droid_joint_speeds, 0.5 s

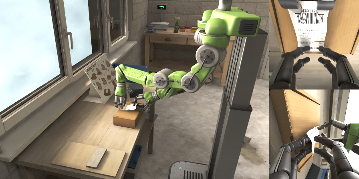R joints -45 -43 61 71 -32 -64 82, 490 -11 102, 85 -4 -53, 53 -2 85, 8, tips 18 -17 144, 18 7 142, -18 6 141, -18 -13 144. L joints -22 24 45 24 34 -109 -35, 594 -6 83, 5 0 -100, 5 100 1, 21, tips 19 19 147, 18 -18 146, -18 -20 146, -18 20 147. Torso joints 716. Base. Camera 190 1238 822, 22 -88 -43, -97 -24 0

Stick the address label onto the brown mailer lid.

[0.00, 0.00, 0.00, 0.00, 0.00, 0.00, 0.00, 0.89, 0.000, -0.004, 0.004, 0.000, 0.010, 0.007, 0.000, 0.011, 0.008, 0.000, -0.012, 0.008, 0.00, 0.01, -0.02, 0.00, -0.01, 0.01, -0.01, 0.67, 0.000, 0.000, 0.000, 0.000, -0.003, 0.000, 0.000, 0.000, 0.000, 0.000, 0.000, 0.000, 0.000, 0.000, 0.000, 0.000]
